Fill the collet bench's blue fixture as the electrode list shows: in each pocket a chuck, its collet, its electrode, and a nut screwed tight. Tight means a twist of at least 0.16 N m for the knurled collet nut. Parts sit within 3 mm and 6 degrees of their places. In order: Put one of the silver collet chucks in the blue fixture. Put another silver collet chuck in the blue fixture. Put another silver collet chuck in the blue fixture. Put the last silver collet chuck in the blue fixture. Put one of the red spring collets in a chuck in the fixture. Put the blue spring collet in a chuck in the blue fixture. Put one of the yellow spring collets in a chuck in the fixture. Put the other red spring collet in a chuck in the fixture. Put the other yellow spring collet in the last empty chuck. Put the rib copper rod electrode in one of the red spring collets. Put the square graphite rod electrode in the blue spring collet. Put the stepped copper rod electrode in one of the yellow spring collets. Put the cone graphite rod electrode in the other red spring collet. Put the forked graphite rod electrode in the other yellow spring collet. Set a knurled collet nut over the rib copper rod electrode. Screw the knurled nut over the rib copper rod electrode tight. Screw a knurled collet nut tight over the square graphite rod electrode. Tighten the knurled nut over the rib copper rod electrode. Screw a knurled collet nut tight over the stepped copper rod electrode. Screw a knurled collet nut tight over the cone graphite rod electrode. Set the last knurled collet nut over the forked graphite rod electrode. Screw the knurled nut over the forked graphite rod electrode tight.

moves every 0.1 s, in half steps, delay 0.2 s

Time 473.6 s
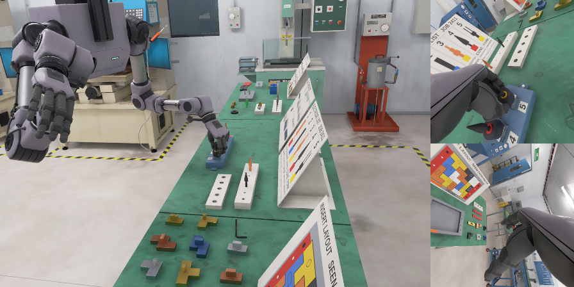C522 R416556412472582450570481431096t515488623i526605624m505606625r484606622l460602603e367583471 L495651598501600501439500580020t512469623i523430626m505438624r488458556l472460551e410601655

hold
L492502497500492503500t506489497i499510498m500502500
L492504497500482503500t505504501i500498500m500498501r500501501
L492504497499480501500m500497501
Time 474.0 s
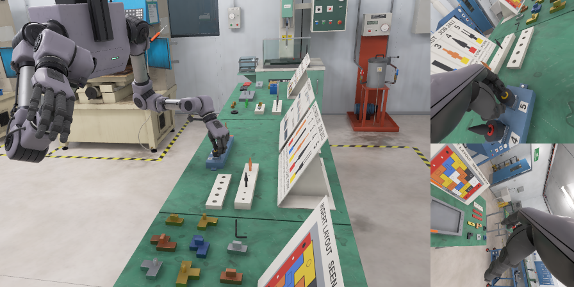C522 R416556411472582450570481431096t515488623i526605624m505606625r484606622l460602603e367583471 L495651598501600500438500579014t507465621i522432625m505440622r488457555l472460551e409601655

L492502497499484501500t505504501i500498500m500497501
L494502497501490501500t504502501i500498501m500497501
Li500498500m500498500
Lt502505500i500495500m500494500
